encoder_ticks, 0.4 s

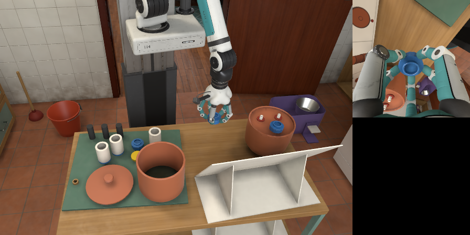R joints -17 31 116 -1 33 -126, 507 137 173, 0 -1 -100, -81 59 0, 46, tips 0 -31 146, 30 -10 146, 19 24 146, -18 25 146, -30 -10 146. Torso joints 855. Base. Camera 1265 -246 922, -71 21 -67, 28 96 1
1853,2400,3372,2038,2422,616,46,0,-31,146,30,-10,146,19,24,146,-18,25,146,-30,-10,146,855,0,0,2048

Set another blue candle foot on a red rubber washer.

1737,2448,3262,2048,2483,363,31,0,-21,142,16,-5,141,11,12,141,-11,12,140,-17,-4,140,855,0,0,2048
